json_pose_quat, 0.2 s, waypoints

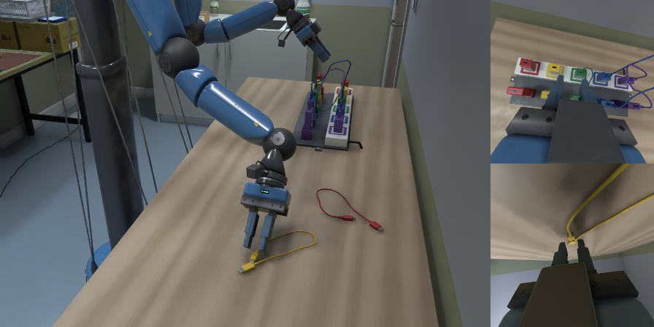R 507 -542 883, -8 -70 -71, 99 -11 0, 23. L 562 299 1063, 68 -2 -73, -1 -100 1, 34. Base. Camera 663 -1272 1478, -21 85 -48, 97 24 0
{"right": {"position": [0.507, -0.542, 0.883], "rotation": [0.257, 0.688, 0.616, -0.285], "gripper": 0.023}, "left": {"position": [0.562, 0.299, 1.063], "rotation": [0.007, 0.930, -0.004, 0.367], "gripper": 0.034}, "base": [0.000, 0.000, 0.000]}

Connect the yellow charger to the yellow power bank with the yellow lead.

{"right": {"position": [0.507, -0.541, 0.872], "rotation": [0.257, 0.688, 0.616, -0.284]}}
